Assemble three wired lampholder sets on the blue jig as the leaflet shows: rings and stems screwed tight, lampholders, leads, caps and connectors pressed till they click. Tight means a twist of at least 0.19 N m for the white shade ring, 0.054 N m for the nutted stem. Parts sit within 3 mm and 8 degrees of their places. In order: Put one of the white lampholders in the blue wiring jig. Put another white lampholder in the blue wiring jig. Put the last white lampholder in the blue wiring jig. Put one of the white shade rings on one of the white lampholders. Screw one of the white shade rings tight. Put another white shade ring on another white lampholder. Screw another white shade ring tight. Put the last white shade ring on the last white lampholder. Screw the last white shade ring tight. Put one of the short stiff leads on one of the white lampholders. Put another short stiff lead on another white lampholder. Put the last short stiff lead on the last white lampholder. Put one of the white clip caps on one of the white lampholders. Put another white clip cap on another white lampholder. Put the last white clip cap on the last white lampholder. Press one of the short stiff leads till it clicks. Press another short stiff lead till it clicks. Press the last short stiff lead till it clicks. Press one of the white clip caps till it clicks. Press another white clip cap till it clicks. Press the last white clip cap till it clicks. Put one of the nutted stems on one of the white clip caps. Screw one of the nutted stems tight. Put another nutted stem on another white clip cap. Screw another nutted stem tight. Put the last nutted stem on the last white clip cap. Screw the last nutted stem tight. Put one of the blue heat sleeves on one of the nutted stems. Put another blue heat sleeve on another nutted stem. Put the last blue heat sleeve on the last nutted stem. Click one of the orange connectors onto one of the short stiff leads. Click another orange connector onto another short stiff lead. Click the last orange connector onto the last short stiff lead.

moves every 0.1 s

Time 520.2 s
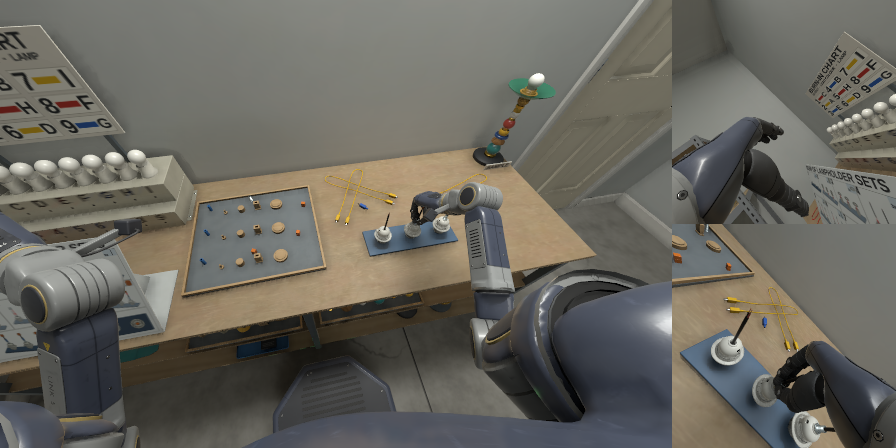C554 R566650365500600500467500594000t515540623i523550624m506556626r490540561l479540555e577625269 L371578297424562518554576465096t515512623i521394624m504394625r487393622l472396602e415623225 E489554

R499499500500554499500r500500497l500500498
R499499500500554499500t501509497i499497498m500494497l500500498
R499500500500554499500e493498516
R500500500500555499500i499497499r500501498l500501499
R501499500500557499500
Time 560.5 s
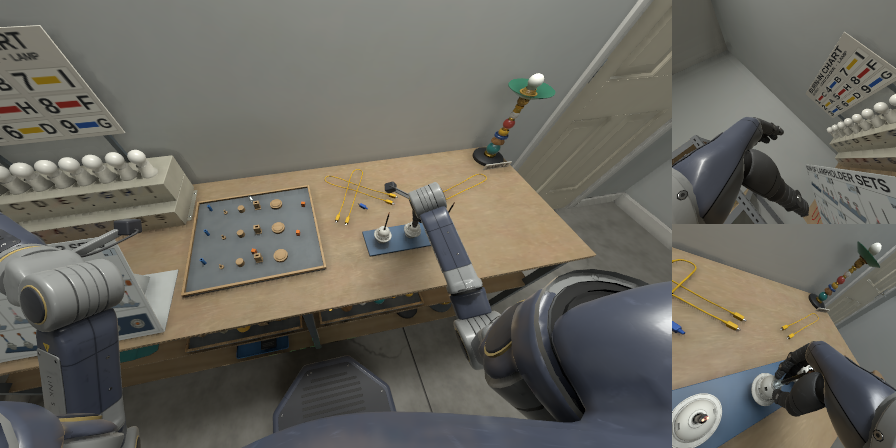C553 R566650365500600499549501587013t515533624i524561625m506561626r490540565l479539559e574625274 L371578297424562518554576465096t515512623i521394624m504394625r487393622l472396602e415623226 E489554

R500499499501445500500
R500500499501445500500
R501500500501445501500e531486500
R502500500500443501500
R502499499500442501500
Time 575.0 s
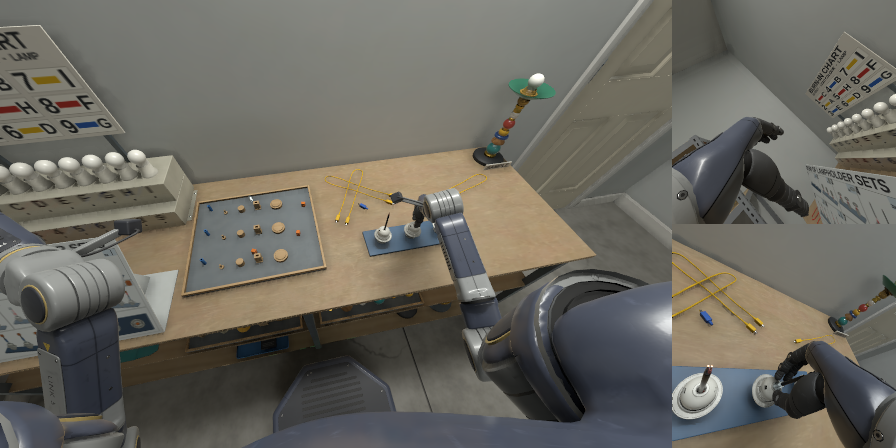C554 R566650365500600501531499595018t514531624i525562625m507565625r490542558l478540553e577625268 L371578297424562518554576465096t515512623i521394624m504394625r487393622l472396602e415623225 E489554

Ri499503501m500499501
Ri499498500r500500502l500500503
R499498499i500497500r500500502l500500502
R500488499r500500502l500500502
R500477499
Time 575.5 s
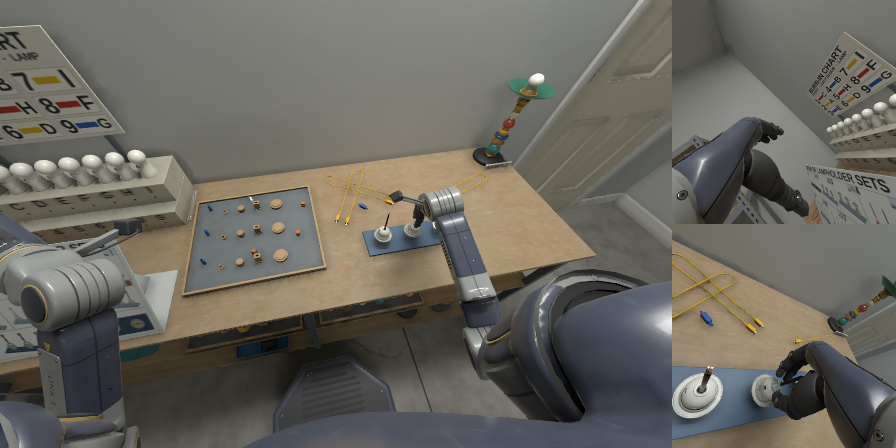C554 R566648365500600500531500595020t515529624i524565625m507564626r490541563l478539558e578625269 L371578297424562518554576465096t515512623i521394624m504394625r487393622l472396602e415623225 E489554

R500468500r500500502
R500462500
R500462499e516486521
R500465499r500499501
R501472499
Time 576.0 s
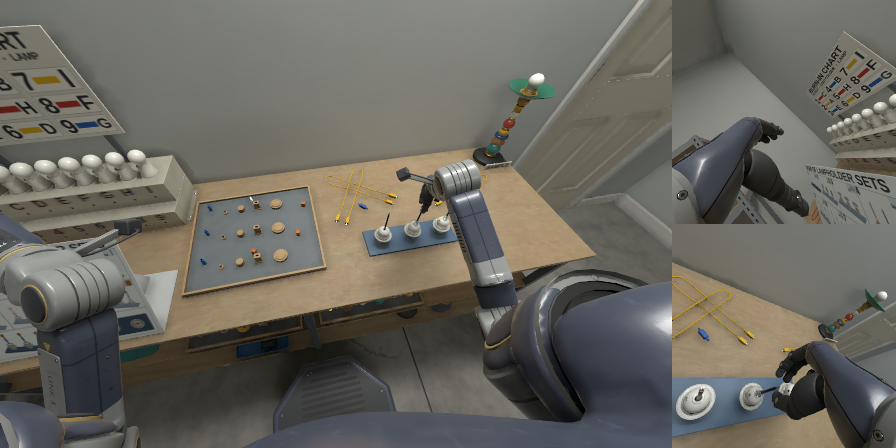C554 R566629365500600500532499595020t515529624i524564625m507564626r490541566l479539559e584619279 L371578297424562518554576465096t515512623i521394624m504394625r487393622l472396602e415623225 E489554

R500480499
R500489499
hold
hold
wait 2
B500501501
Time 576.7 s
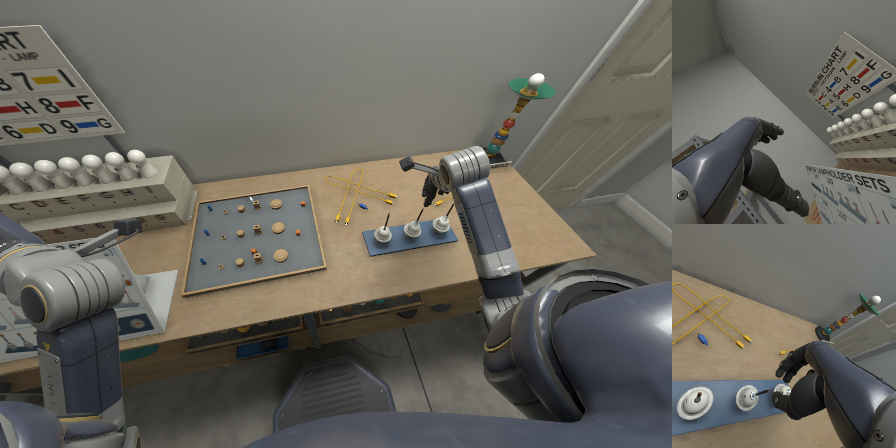C554 R566624365500600500531500595020t515529624i524564625m507564626r490540566l479539559e586617282 L371578297424562518554577465096t515512623i521394624m504394625r487393622l472396602e415623225 E489554

B502506508
B504516520
B507528534
R494498499 B509539548
B511548559
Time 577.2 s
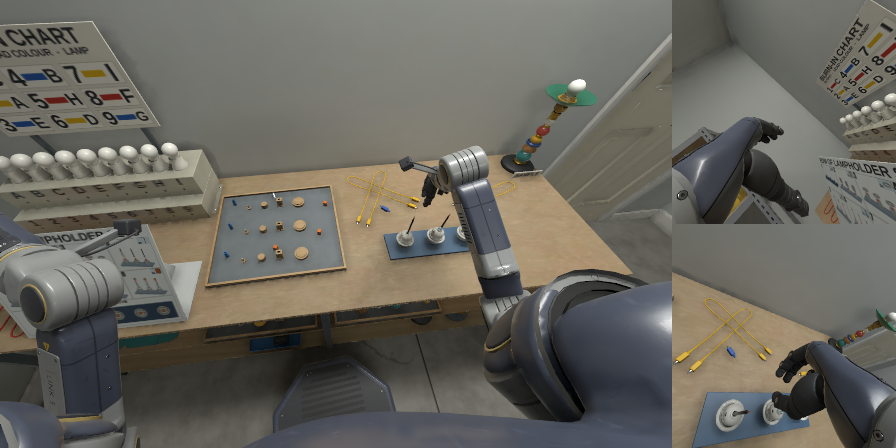C554 R565624365500600500531500595020t515529624i524564625m507564626r490540566l479539559e584617282 L370578297424562518554577465096t515512623i521394624m504394625r487393622l472396602e413623225 E489554

B512554566
B513557570
B512558572
B512557571
B511554566
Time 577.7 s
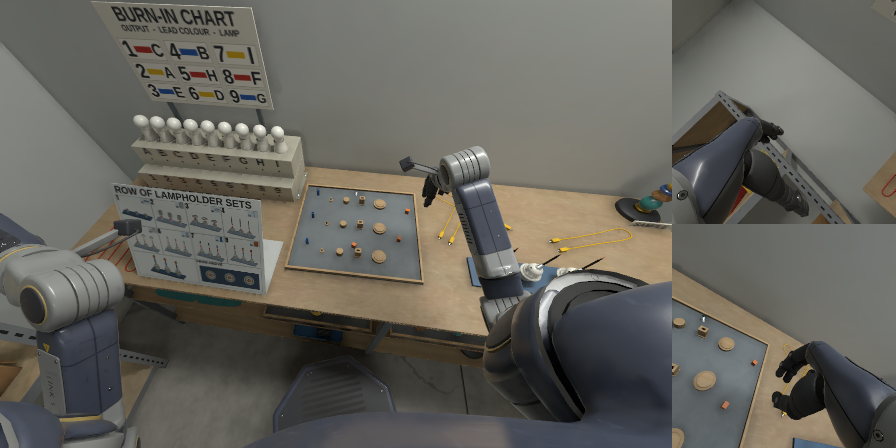C554 R566624365500600500531500595020t515529624i524564625m507564626r490540566l479539559e586617281 L371578297424562518554576465096t515512623i521394624m504394625r487393622l472396602e415623225 E489554

B510547558
B509539548
B507528536
B504517521
hold
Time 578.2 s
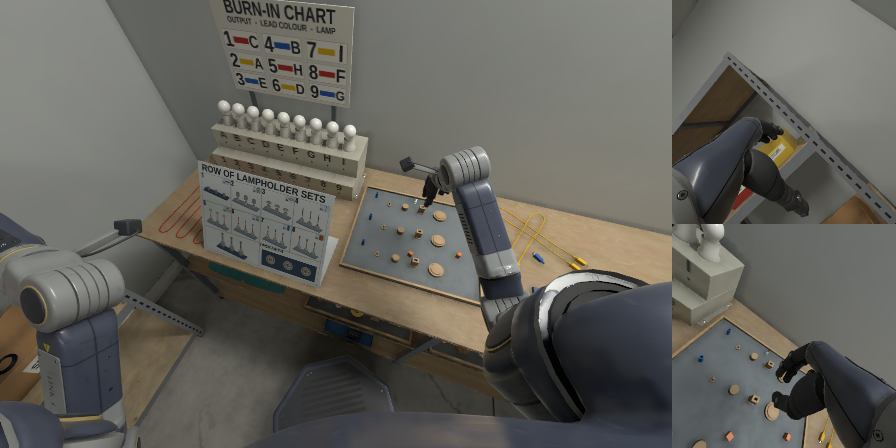C554 R567624365501600500531500595020t515529624i524564625m507564626r490540566l479539559e588617281 L372578297424563519554576465096t515512623i521394624m504394625r487393622l472396602e417623225 E489554

hold
hold
hold
hold
hold
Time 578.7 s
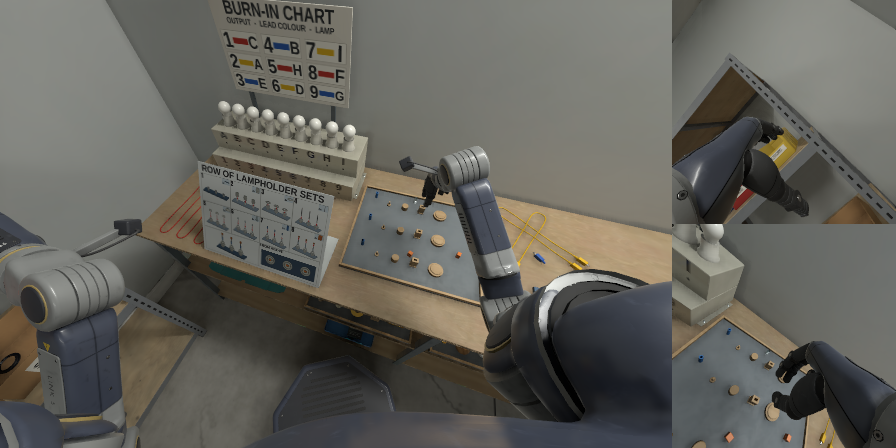C554 R566624365500600500531500595020t515529624i524564625m507564626r490540566l479539559e586617282 L371578297424562518554576465096t515512623i521394624m504394625r487393622l472396602e415623225 E489554

hold
hold
hold
E489498
E465495
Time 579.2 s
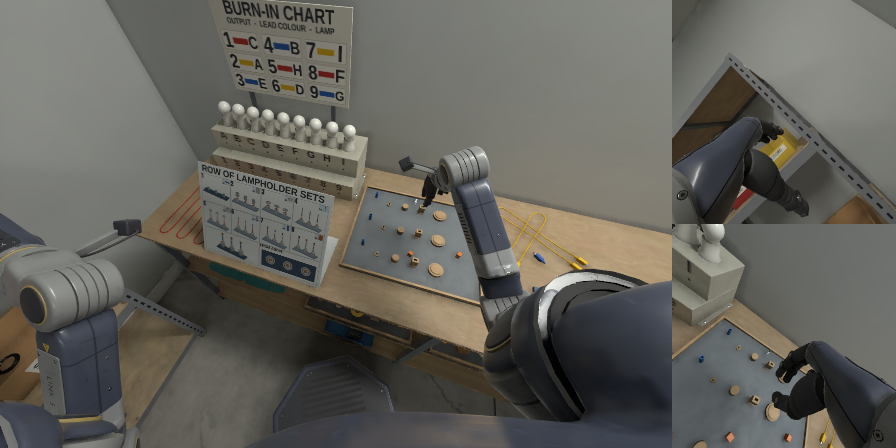C553 R565624366500600500531500595020t515529624i524564625m507564626r490540566l479539559e585617282 L371578296424562518554577465096t515512623i521394624m504394625r487393622l472396602e415623225 E488554

E432491
E399488
E374485
E362483
E363483
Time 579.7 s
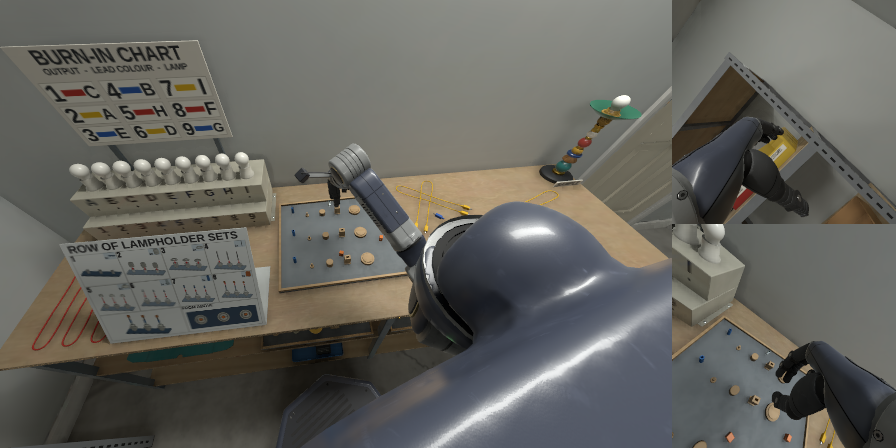C550 R489625378500600500479500598020t515529624i524564625m507564626r490540566l479539559e549618316 L356579220425562477564576497096t515512623i521394624m504394625r487393622l472396602e430625181 E458550

E378484
E406488
E442492
hold
hold
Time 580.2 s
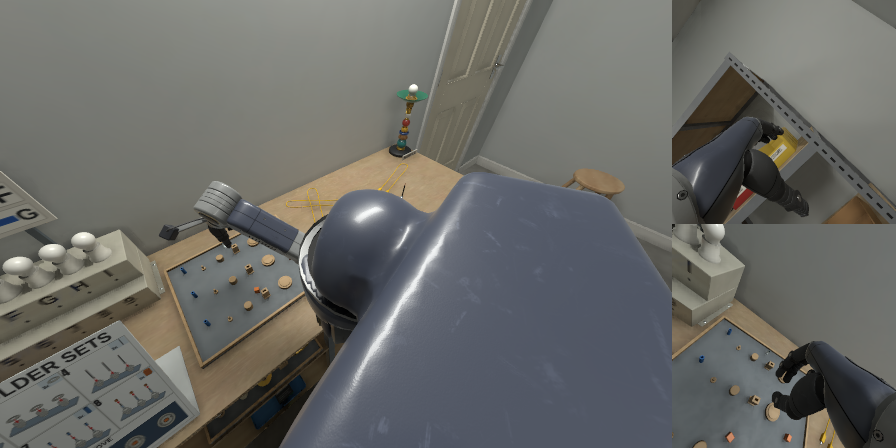C546 R422627354500600500436500577020t515529624i524564625m507564626r490540566l479539559e504619327 L377580153444562445558576527096t515512623i521394624m504394625r487393622l472396602e462626152 E431546

hold
hold
hold
hold
R494509507500501500500t500499500i500501500m500501499
R486519516
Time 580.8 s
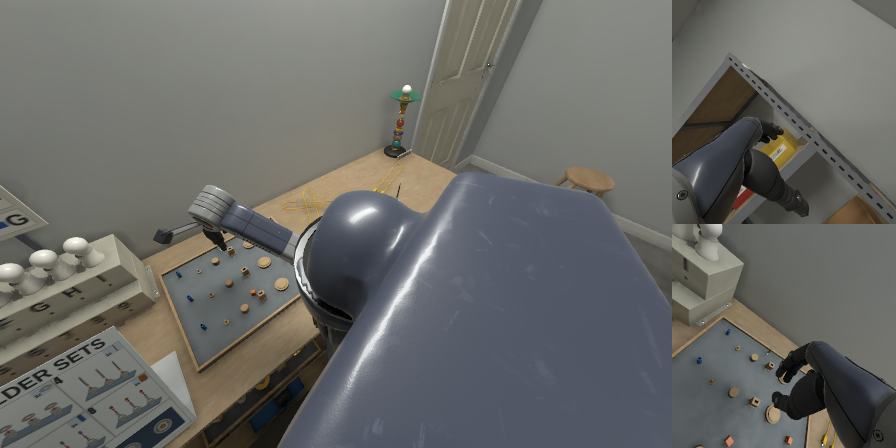C546 R418629356500600500436500577021t515529624i524565625m507565625r490540566l479539559e502619327 L378580152445562444558577528096t515512623i521394624m504394625r487393622l472396602e462626152 E430546

R481526522500502500500m500501500
R478530526
R476533527500502501500
R476533527500503501500
R476533528501503501500
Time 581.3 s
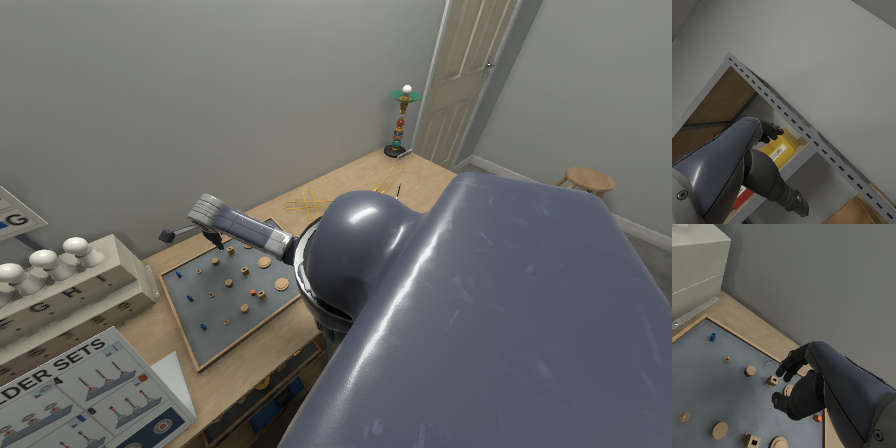C546 R406647370501600499439501579022t514528624i524565625m507565625r490540566l479539559e496617329 L378580152445562444558577528096t515512623i521394624m504394625r487393622l472396602e462626152 E430546

R476532528501502501500e481488509
R477531527501502501500e479486509
R479529524500502501500
R483523519500502501500
R487515514501502501500
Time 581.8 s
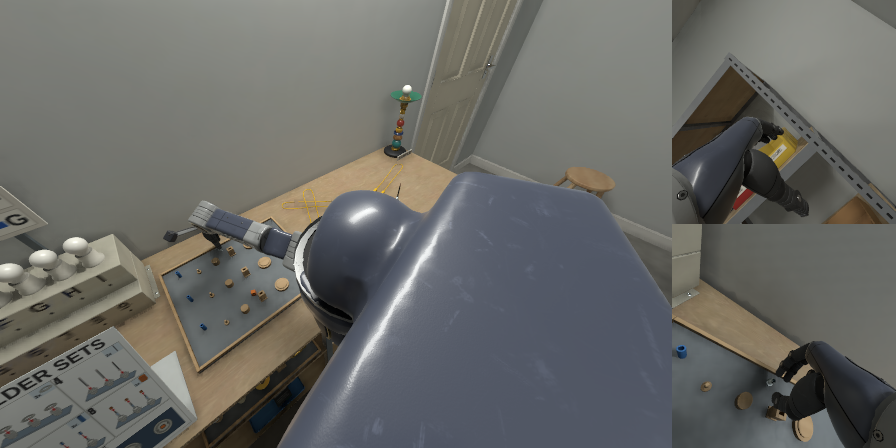C546 R395662382501600499442501581022t514528624i524565625m507565625r490540566l479539559e484610332 L378580152445562444558577528096t515512623i521394624m504394625r487393622l472396602e463626152 E430546

R493507507
hold
R501499500
hold
R501501500
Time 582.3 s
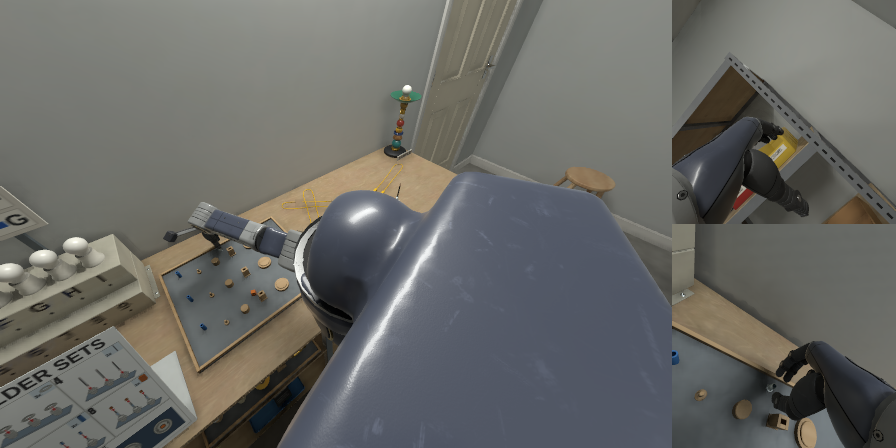C546 R393663384500600500442500582022t514528624i524565625m507565625r490540566l479539559e482609333 L378580152445562444558577528096t515512623i521394624m504394625r487393622l472396602e463626152 E430546

R500507500
R500513500
R500514500
R501511499
R501506499
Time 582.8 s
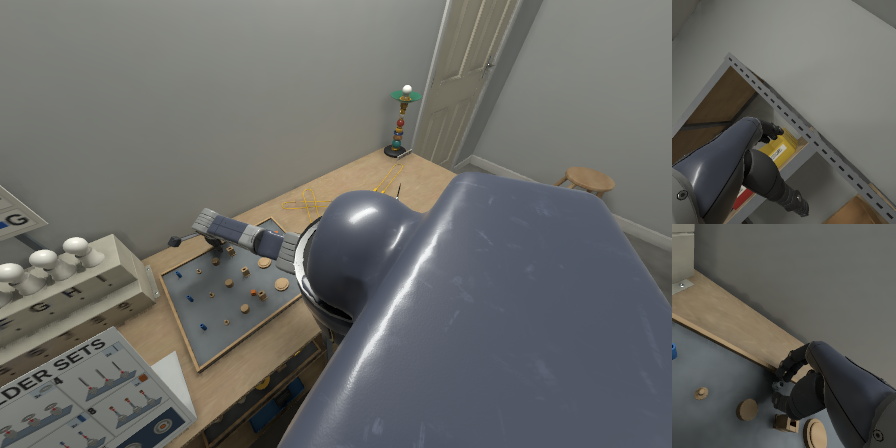C546 R393670384500600500442500582022t514528624i524565625m507565625r490540566l479539559e481609331 L378581152445562444558576528096t515512623i521394624m504394625r487393622l472396602e463626152 E430546

hold
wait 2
Rt501504500i500495500m500495500
hold
Rt500504500i500495500m500495500
Rt500503500i500495500m500495500
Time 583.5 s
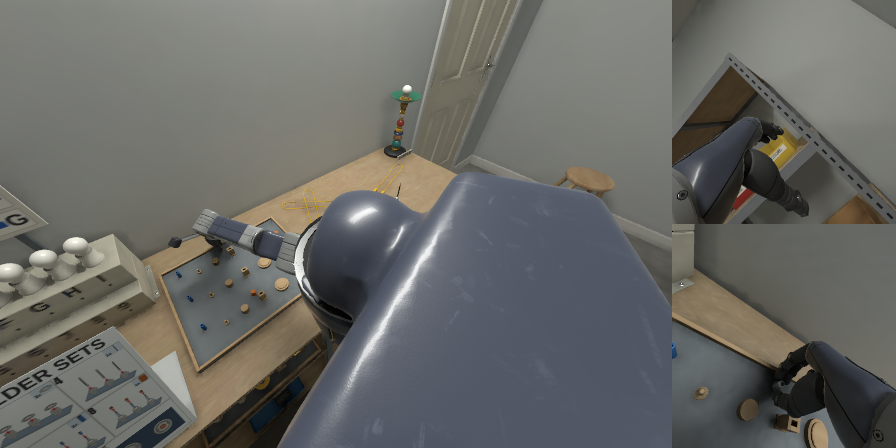C546 R393670384500600500442500582013t515532624i524561625m507561625r490540566l479539559e481609331 L378580152445562444558577528096t515512623i521394624m504394625r487393622l472396602e463626152 E430546

Rt500503500i500495500m500495500
Rt500503500i500495500m500494500
Rt500503500i500495500m500494500
Rt500504500i500495500m500495500
Rt500502501i500495500m500499500
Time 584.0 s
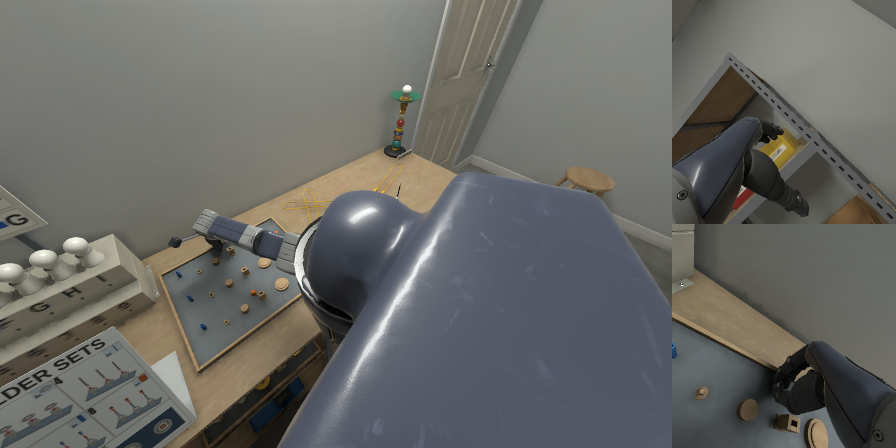C546 R393670384500600500442500582003t515535624i524554626m507553626r490540566l479539559e481609331 L378581152445562444558576528096t515512623i521394624m504394625r487393622l472396602e463626152 E430546

Rt500504499i499498499m499498499
Rt501508497i498497498m499496497r500500497l500500498
Rl501500497
R501492500t501508497i499496498m500495498r500500497
R501479500t500507498i499495499r500500497l501501498
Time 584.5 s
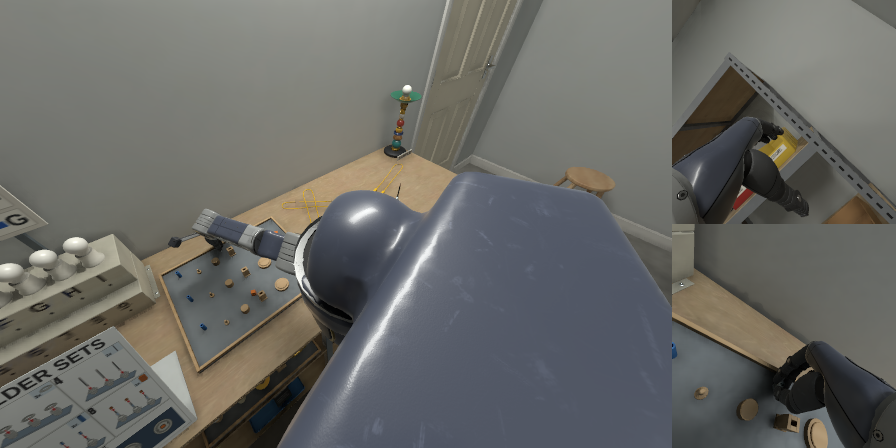C546 R393669384500600500442500582000t516538624i523553625m506552625r490540563l479539557e481609331 L378581152445562444558576528096t515512623i521394624m504394625r487393622l472396602e463626152 E430546

R501471499r500500497l500500498
R500473499i499495498r500500497l500500498
R501481500
R501490500i499496498r500501497l500501498
hold
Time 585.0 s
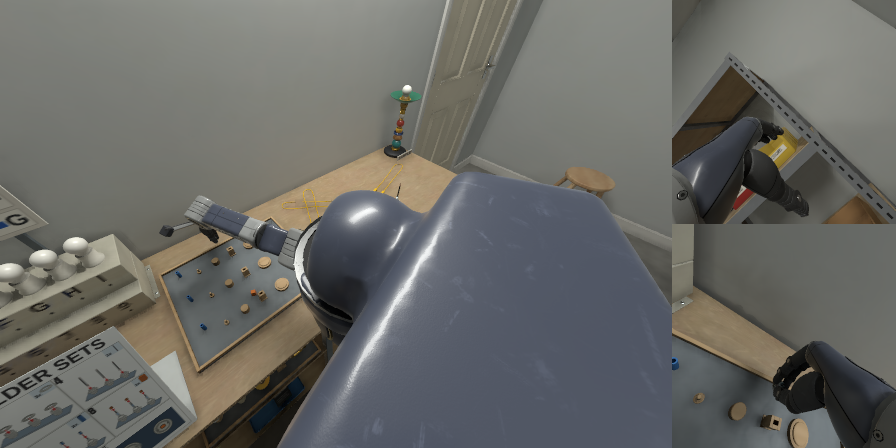C546 R393658384500600500442500582000t515537624i524552625m506551625r491540559l479540554e482608333 L378580152445562444558577528096t515512623i521394624m504394625r487393622l472396602e463626152 E430546

hold
Rr499501499l500501498
B500500496
B500500484
Rt499508498r500501499 B499500467
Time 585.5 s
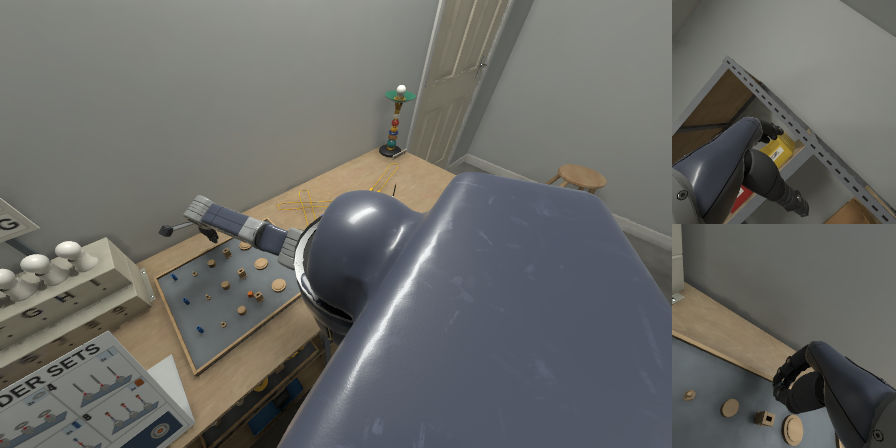C546 R393658384500600500442500582000t515537624i524553625m506551625r490541557l478542551e481608333 L378581152445562444558576528096t515512623i521394624m504394625r487393622l472396602e464626152 E430546

B499500452
B499499442
B499499436
B499500434
B499500439
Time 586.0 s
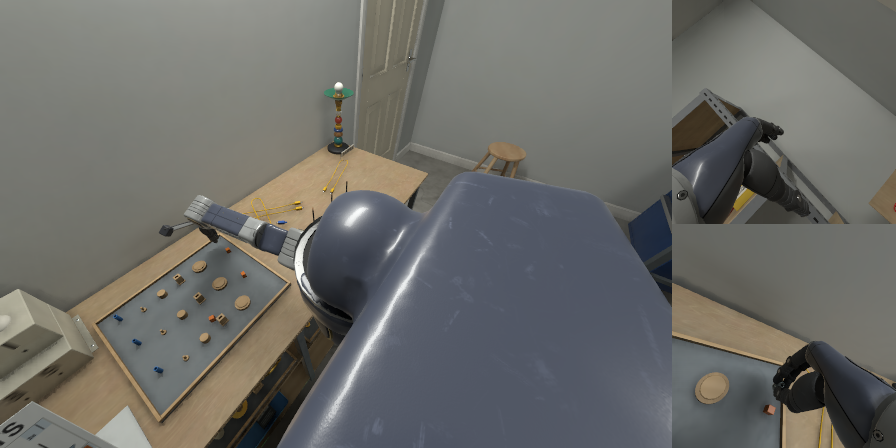C546 R393658384500600500442500582000t515537624i524553625m506551625r490542557l478542551e479608332 L378580152445562444558577528096t515512623i521394624m504394625r487393622l472396602e464626150 E430546

B500500448
B500500462
B500500478
hold
hold
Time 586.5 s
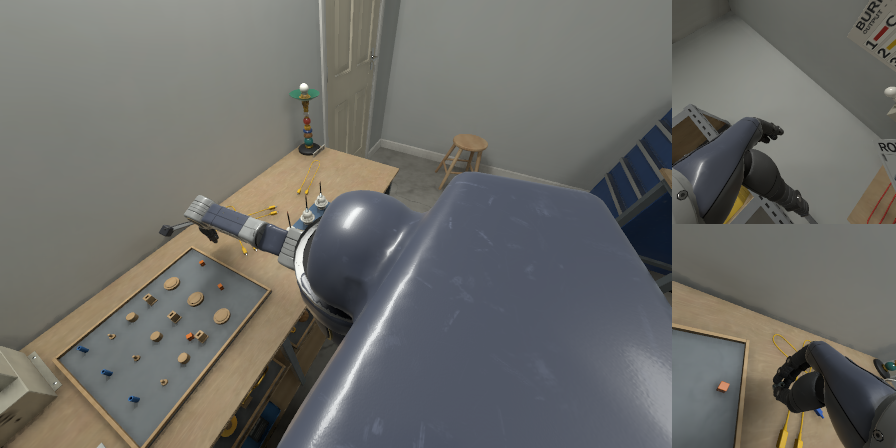C546 R393658384500600500442500582000t515537624i524553625m506551625r490542557l478542551e482608333 L378580152445562444558577528096t515512623i521394624m504394625r487393622l472396602e463626152 E430546

hold
hold
hold
R509495501500495500500
R519491503500489500500
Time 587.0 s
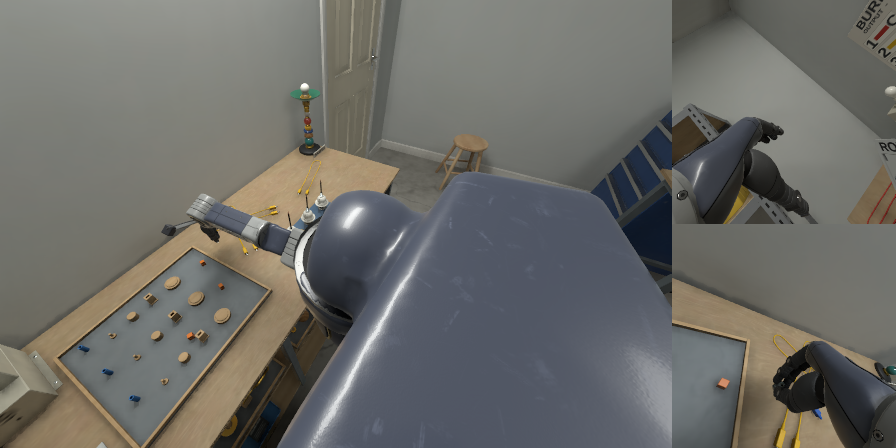C546 R395657385500600500438500579000t515537624i524553625m506551625r490542557l478542551e484609333 L378581152445562444558576528096t515512623i521394624m504394625r487393622l472396602e463626152 E430546

R526488504500485501500
R529486505500483501500
R531485506500482501500
R531486505500482500500t500510496r500501499
R531486505500481500500t500511496i499495498
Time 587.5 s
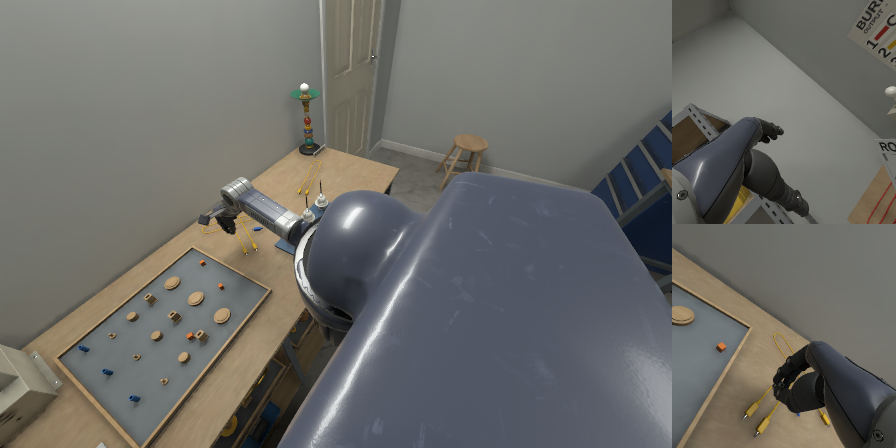C546 R411649388499600500416499555000t515538624i524553625m506551625r490542556l478542551e498612335 L378580152445562444558577528096t515512623i521394624m504394625r487393622l472396602e463626152 E430546

R531485505500481500500t500511496m500495498
R531485505500481501500e521495506
R531485506500481501500t501510497i498494498m499494497
R531485506500482500500
R531485505500482500500
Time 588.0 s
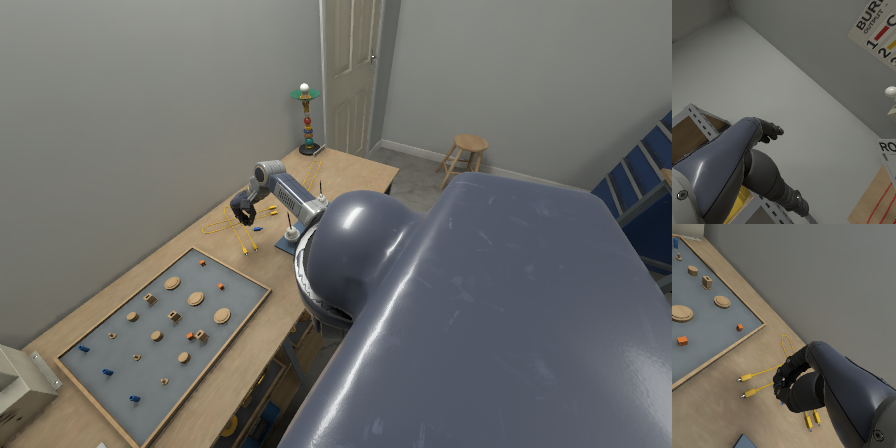C546 R427642391498600500403498522000t515540623i524554626m505549624r490543556l478542551e509610337 L378581152445562444558577528096t515512623i521394624m504394625r487393622l472396602e463626152 E430546

R531485505500481500500
R531485506500481500500
R531486505500482500500
R531485505500482501500
R531485505500481501500t501505499i499494498m501499500
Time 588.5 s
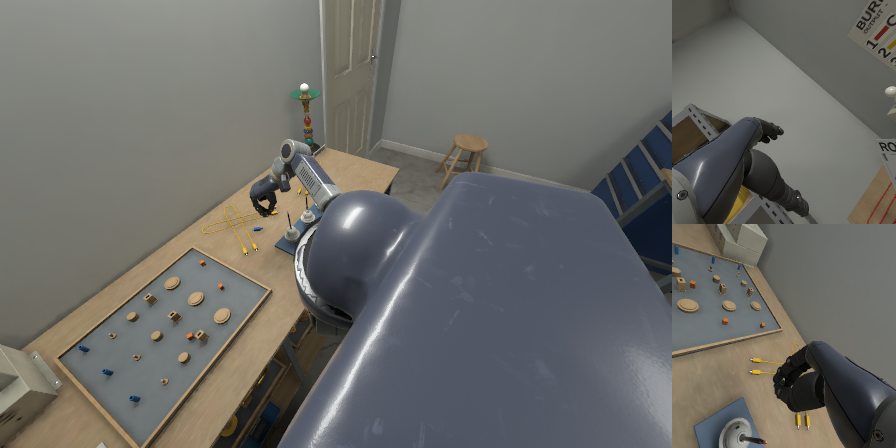C546 R444634394496600500401496487000t515541623i524554626m505547623r490543556l478542551e515605342 L378581152445562444558577528096t515512623i521394624m504394625r487393622l472396602e463626152 E430546

R530486505500481500500t501506498i498493498
R529486505500482500500t501507497m500498499
R527487504500484500500t501506498m500499499
R522489503499487500500t501505499i498494498
R516492502499491500500
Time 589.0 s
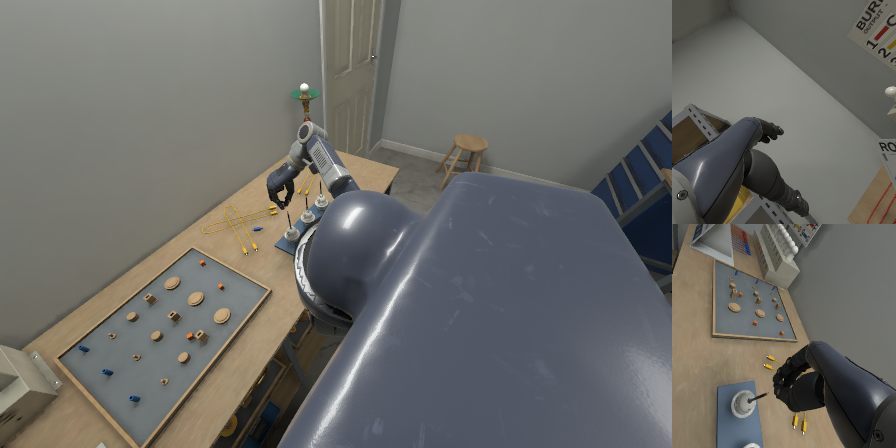C546 R457628397496600498409496459000t515540624i524554626m506547623r490543556l478542551e517596347 L378581152445562444558577528096t515512623i521394624m504394625r487393622l472396602e462626152 E430546

R508495501500495500500
R503498499t500507498i498493498m500499500
hold
hold
hold
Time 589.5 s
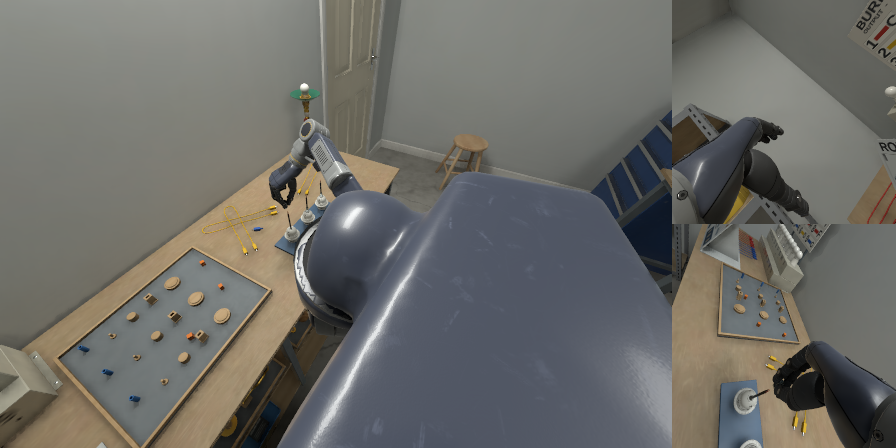C546 R459627397496600498410496456000t515540624i524554627m506547624r490543556l478542551e517595348 L378581152445562444558577528096t515512623i521394624m504394625r487393622l472396602e463626152 E430546

hold
R502501500497500499500
R502503501494500498500
R502505501494500498500
R502507500495500499500
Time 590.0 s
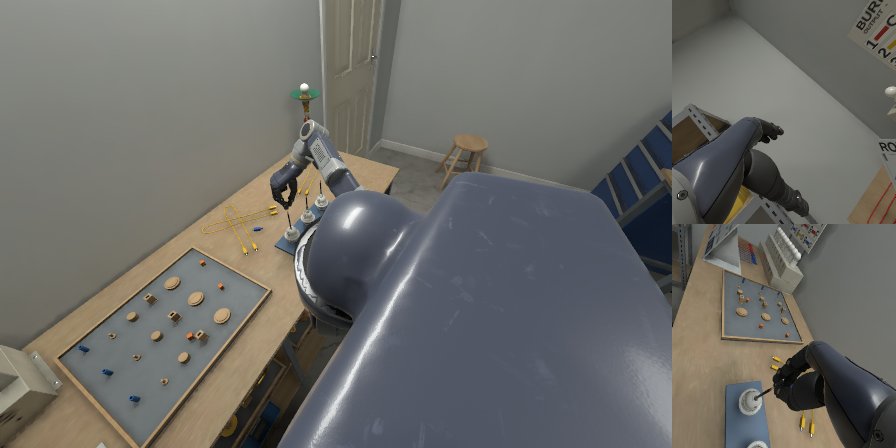C546 R459629398499600490410495457000t515540624i524554627m506547624r490543556l478542551e514592350 L378581152445562444558577528096t515512623i521394624m504394625r487393622l472396602e463626152 E430546

R502510499497500500500
R501513499499500500500
R501515499
R500517499e500502499
R500524499
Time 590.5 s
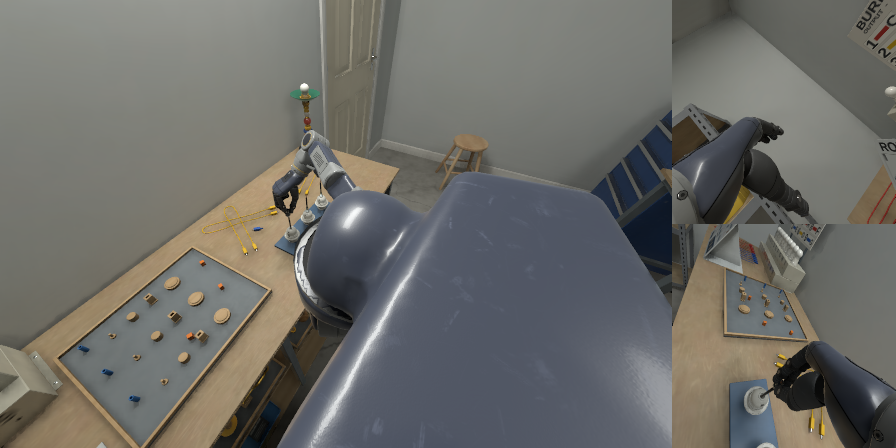C546 R460638398499599488410494457000t515540624i524554627m506547624r490543556l478542551e513593350 L378581152445562444558577528096t515512623i521394624m504394625r487393622l472396602e462626152 E430546

R501529499
R501527498
R501522499
R501516499
R500511499
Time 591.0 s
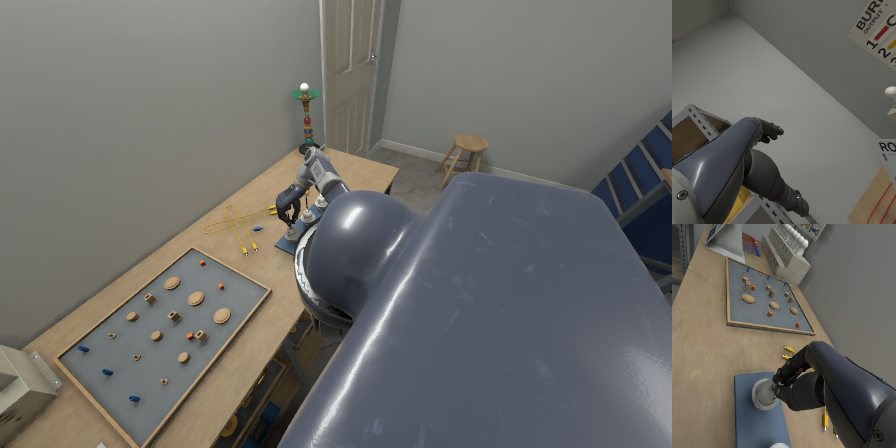C546 R460651398499599488410494457000t515540624i524554627m506547624r490543556l478542551e510595349 L378580152445562444558577528096t515512623i521394624m504394625r487393622l472396602e462626152 E430546

R500506499
R501501499
hold
hold
R501500499500516500500
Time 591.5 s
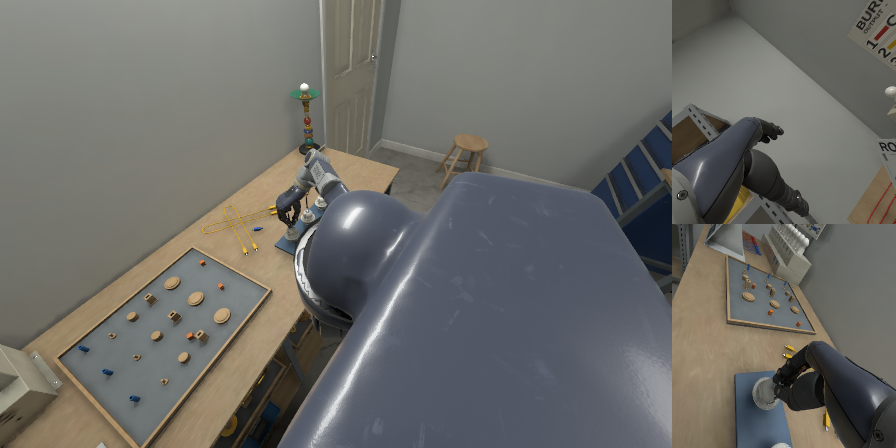C546 R460652398499599489409494459000t515540624i524554627m506547624r490543556l478542551e510595349 L378581152445562444558577528096t515512623i521394624m504394625r487393622l472396602e463626152 E430546

R502500498500531500500
R503499498500537500500t501508497i498492497m500498499
R502500497500543500500t501509497i498491497m500497499e527538461
R502500497500551500500
R501500496500554500500t501509497
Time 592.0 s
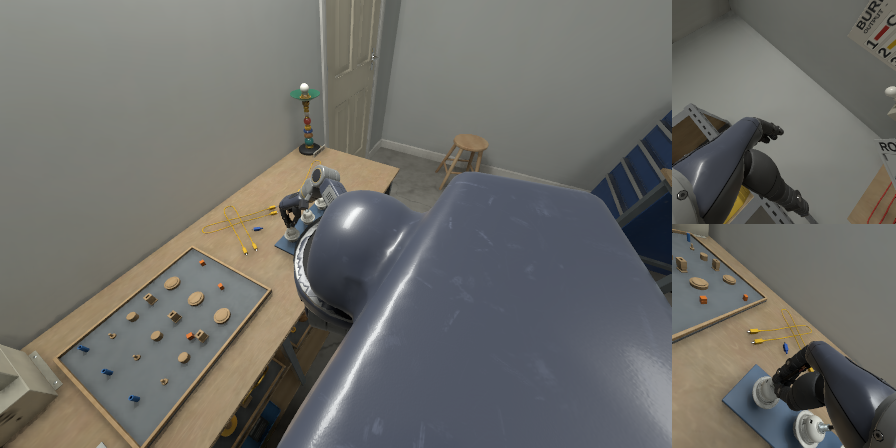C546 R460652397491599493408495538000t515541624i525554627m506548624r490543556l478542551e524615330 L378580152445562444558576528096t515512623i521394624m504394625r487393622l472396602e462626152 E430546

R500500496500554501500t501510497i497491497m499496498
R500500497501554501500
R500499497500552500500
R499499498500551500500
R499500499501551500500
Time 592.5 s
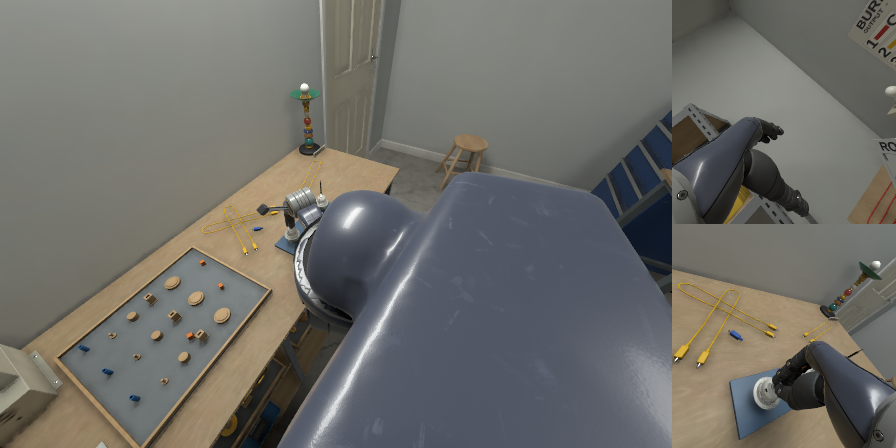C546 R459652396489599503480495598000t514541624i525552626m505546624r490543556l478542551e518628311 L378581152445562444558576528096t515512623i521394624m504394625r487393622l472396602e462626152 E430546

R499500499501552499500
R499500499500555499500
R499500500500558500500
R499500501500559500500
R499500501500559499500
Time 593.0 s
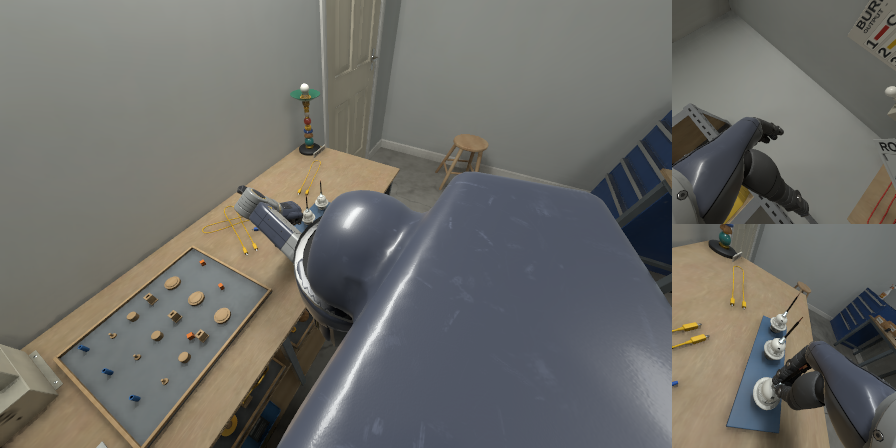C546 R459652397497599512575494566000t514541624i524551626m505545623r490543556l478542551e501623321 L378581152445562444558576528096t515512623i521394624m504394625r487393622l472396602e462626152 E430546

R500499500500542499500
R501499499500518499500
hold
hold
hold
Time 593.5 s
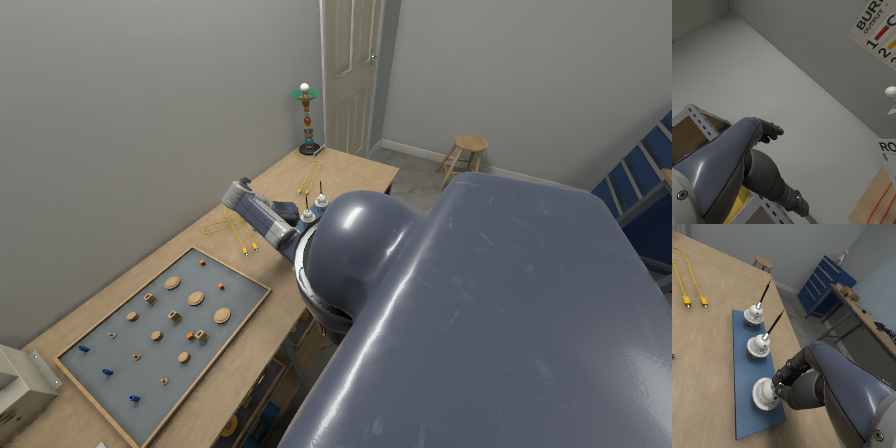C546 R459652396502599512590493543000t514541624i524551626m505545623r490543556l478542551e491617327 L378580152445562444558577528096t515512623i521394624m504394625r487393622l472396602e463626152 E430546

R502499502493498501500t502509497m500497499
R502499503487492502500t501504499i499497499m500499500
R502499503490472501500t500499500i500501500m500501500
R502499501496452500500t500498500i500502500m500502500e536519484
R502500499500443500500t499497500i500503500m500504500
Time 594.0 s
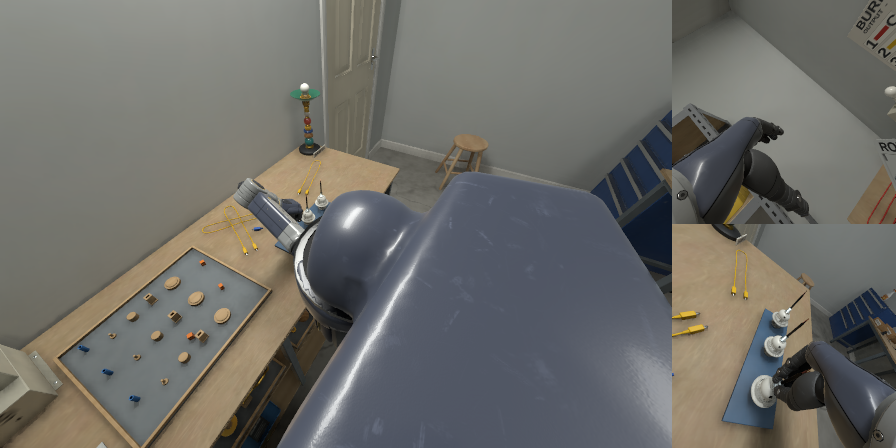C546 R459652397500600499558501581000t515539624i525554626m505545623r490543556l478542551e498620326 L378581152445562444558576528096t515512623i521394624m504394625r487393622l472396602e463626152 E430546

R501500499500441500500t499497500i500504500m500506501
R501499499500441500500t499493500i500511500m500514502r500498502l500499502e533515476
R500499499501443501500t500495500i500510499m501516502r500498506l500498505
R500499500501445501500i498505499m501516502r500500505l500499504e528501494
R500499500500446501500i499499499m501511501r500499503
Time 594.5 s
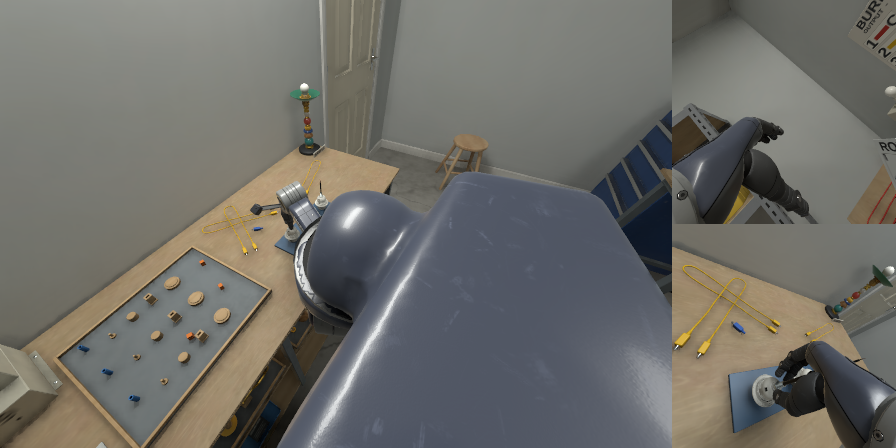C546 R459652397501600499457501590016t514533624i524564626m506564625r490541561l478540555e515626316 L378580152445562444558576528096t515512623i521394624m504394625r487393622l472396602e462626152 E430546

R502499500500446501500i499497500m501502501r500500502l500500502
R502499500500446501500i500497500m500496500r500500502
R502499501500445501500m500494500r500501503
R502499501500443501500r500500502l501500502
R501499500499442501500r500500502
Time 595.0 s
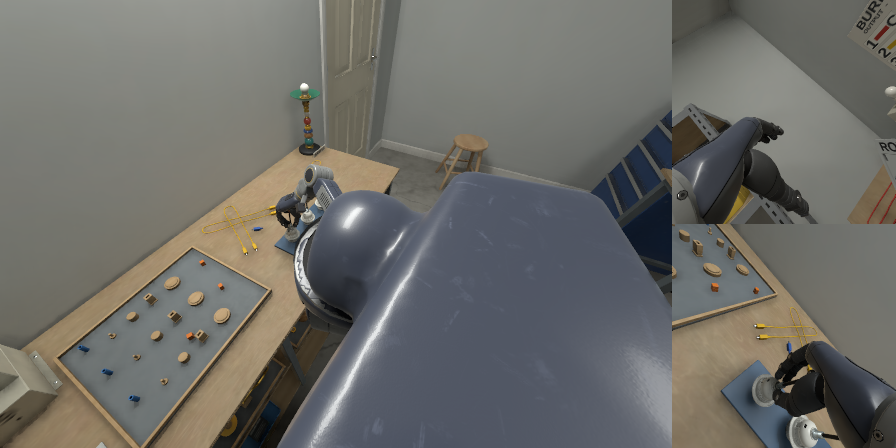C546 R460652397501600501400501508013t515533624i524561625m507561626r490541564l478540558e522616330 L378580152445562444558577528096t515512623i521394624m504394625r487393622l472396602e462626152 E430546

R500499500499443500500
R500497500500454501500r500499501l500500501
R500497499500477501500r500499501
Rl500499501
R501498498500499500500
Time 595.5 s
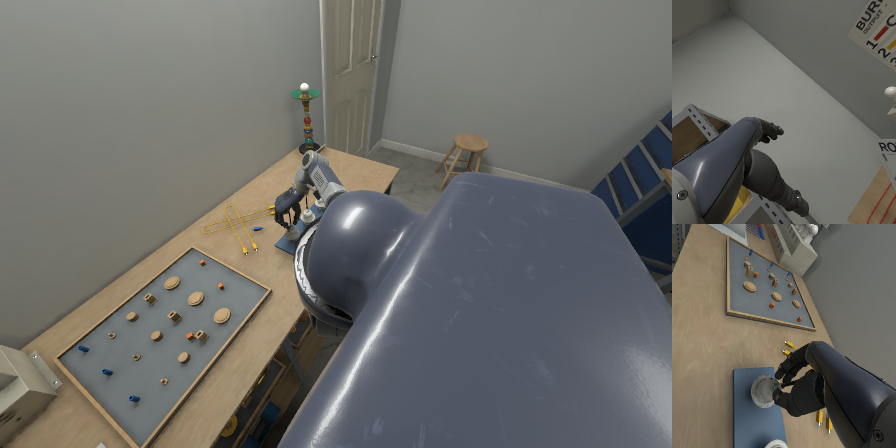C546 R459652397500600500410500457013t515533624i524561625m507561626r490540566l479539559e515602344 L378580152445562444558577528096t515512623i521394624m504394625r487393622l472396602e462626152 E430546

hold
hold
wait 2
R501500499
hold
hold
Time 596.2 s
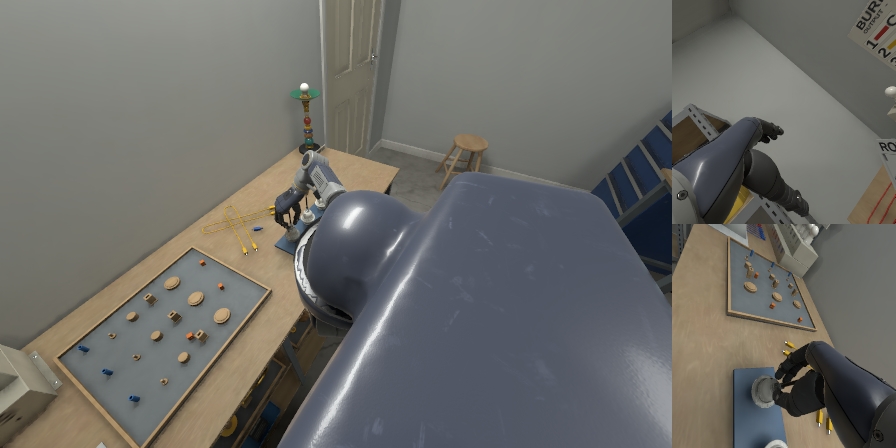C546 R459652397500600500410500457013t515533624i524561625m507561626r490540566l479539560e514602344 L378580152445562444558577528096t515512623i521394624m504394625r487393622l472396602e462626152 E430546

hold
R500499498t500505500i500495500m500494500
R501499498500501500500
R501499498500503500500t500505500i500494500m500494500e505501499
R501499499500505500500t501500500i500494500m500494500
R501499499500508500500i500494500m500499500
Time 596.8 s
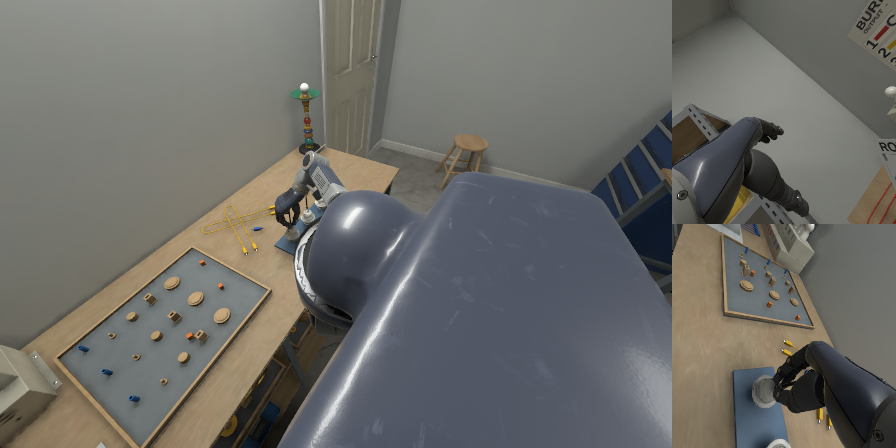C546 R459652397500600500408500462004t515535625i524553626m507555627r490540566l479539560e516603343 L378580152445562444558577528096t515512623i521394624m504394625r487393622l472396602e462626152 E430546

R501500498500514500500t501506498i499499499m499497498
R501500498500531500500t501511497i499498498m499496497r500500498l500501498
R501500499500548500500t501512497i499499498m499494497r500500497l501500497
R501499498500555500500t501511497l501501497
R500499498501556500500i499498499m500492496r500500497l501501497
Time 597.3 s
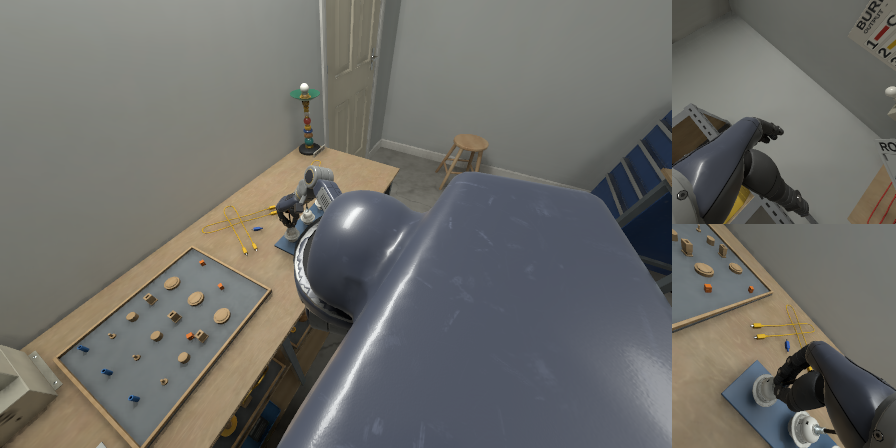C546 R459652397501600499406501535000t516540624i523551624m506556626r490540563l479540557e522617329 L378580152445562444558577528096t515512623i521394624m504394625r487393622l472396602e462626152 E430546

R499499498501556500500i499497499m500491496r500500497
R499499498500555500500t500508497l500500498e489518473
R500499498500555500500r500500497l500500498
R500500499500554499500
R500500499500555499500r500501497l500501498
